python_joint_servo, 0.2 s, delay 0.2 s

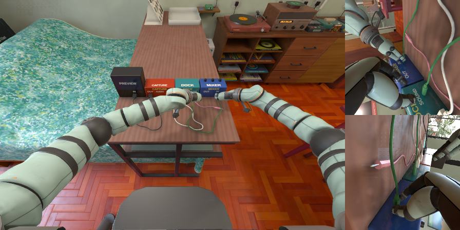R joints 48 51 -52 65 -66 35 43, 639 -260 35, 76 4 -65, -5 100 0, 2, tips 12 31 104, 14 52 106, 6 38 53. L joints 61 14 -59 75 33 -46 -13, 589 -104 82, 77 5 -64, -6 100 0, 12, tips 12 -22 105, 13 -57 106, 5 -37 62. Torso joints 282. Base. Head 0 49. Camera 115 -2 571, 59 0 -81, 0 -100 0
right.servo_j([0.841, 0.884, -0.902, 1.133, -1.160, 0.615, 0.751])
right.gripper.move(0.002)
right.move_thumb(0.012, 0.031, 0.104)
right.move_index(0.014, 0.052, 0.106)
right.move_middle(0.006, 0.038, 0.053)
left.servo_j([1.062, 0.236, -1.032, 1.303, 0.580, -0.799, -0.220])
left.gripper.move(0.012)
left.move_thumb(0.012, -0.022, 0.105)
left.move_index(0.013, -0.057, 0.106)
left.move_middle(0.005, -0.037, 0.062)
torso.move(0.282)
base.move(0.000, 0.000, 0.000)
head.move(-0.003, 0.853)

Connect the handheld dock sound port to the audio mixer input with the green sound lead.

right.servo_j([0.845, 0.911, -0.912, 1.174, -1.167, 0.602, 0.790])
right.gripper.move(0.014)
right.move_thumb(0.012, 0.021, 0.104)
right.move_index(0.012, 0.059, 0.105)
right.move_middle(0.006, 0.039, 0.056)
left.servo_j([0.932, 0.253, -0.917, 1.485, 0.416, -1.100, 0.023])
left.move_thumb(0.012, -0.023, 0.105)
left.move_middle(0.006, -0.037, 0.062)
